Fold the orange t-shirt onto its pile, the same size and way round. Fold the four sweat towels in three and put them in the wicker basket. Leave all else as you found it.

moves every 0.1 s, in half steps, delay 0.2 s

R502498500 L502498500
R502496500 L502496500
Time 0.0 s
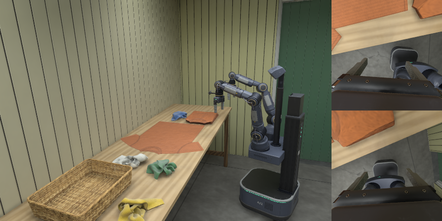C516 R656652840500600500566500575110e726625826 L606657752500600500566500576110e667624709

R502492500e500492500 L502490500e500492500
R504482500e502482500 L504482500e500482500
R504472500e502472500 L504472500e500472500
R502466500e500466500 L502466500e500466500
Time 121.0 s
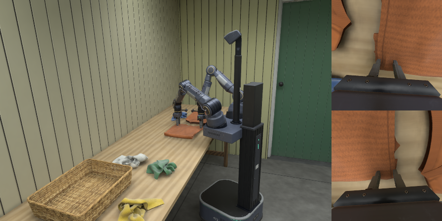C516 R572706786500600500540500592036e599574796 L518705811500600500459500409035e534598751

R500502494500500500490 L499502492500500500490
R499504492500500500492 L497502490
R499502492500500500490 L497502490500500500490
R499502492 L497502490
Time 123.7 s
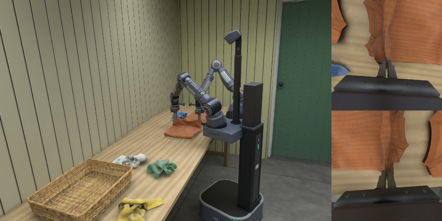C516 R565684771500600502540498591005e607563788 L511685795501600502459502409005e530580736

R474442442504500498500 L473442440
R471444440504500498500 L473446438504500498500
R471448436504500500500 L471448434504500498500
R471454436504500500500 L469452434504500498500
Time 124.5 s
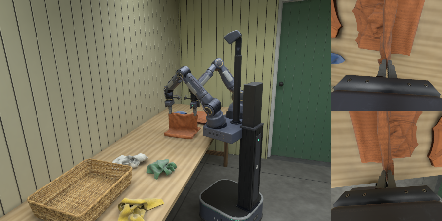C516 R553663748504600507540492591005e607558773 L499663771503600507459508409005e528564709

hold
hold
hold
hold
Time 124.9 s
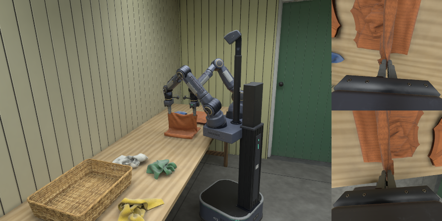C516 R552663746504600508540491591005e606558771 L498663769503600507459508409005e529563706

R504498502 L504498502
hold
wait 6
B499503500
B496511500
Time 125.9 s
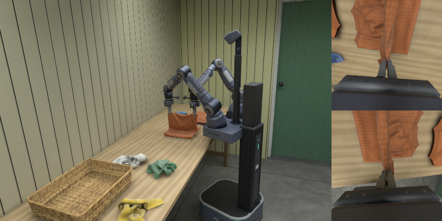C516 R552663746504600508540491591005e606558772 L498663770503600507459508409005e529563706

B491523500
B486535500
B482545500
L500498494502498498500 B479553500
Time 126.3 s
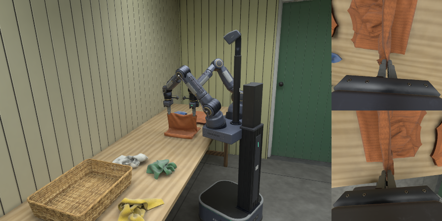C516 R550663741503600507540492591005e604558767 L496663765503600507459507409005e527563702

B478558500
B477561500
B475564500
L502500500 B475562500
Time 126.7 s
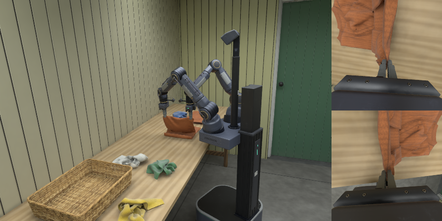C516 R540662719503600508540491591005e595558747 L486662742504600508460508409005e517563681

B477559500
B480553500
B483544500
B486536500
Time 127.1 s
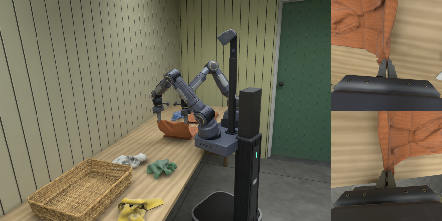C516 R528662693504600508540491591005e584558722 L475663717504600508460509409005e506563656

B491523500
B495512500
hold
hold
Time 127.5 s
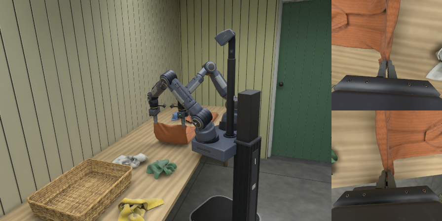C516 R522663681504600508540491591005e577558707 L469663704504600508460509409005e499563642

hold
hold
hold
hold
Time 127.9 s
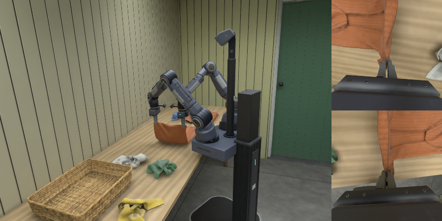C516 R522663681503600508540492591005e577558706 L469663705504600507460508409005e499563641

hold
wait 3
R499510488502500500500 L497510488502498500500
R492524475 L492524475506496498500
R487540461504498498500 L487538459508494497500
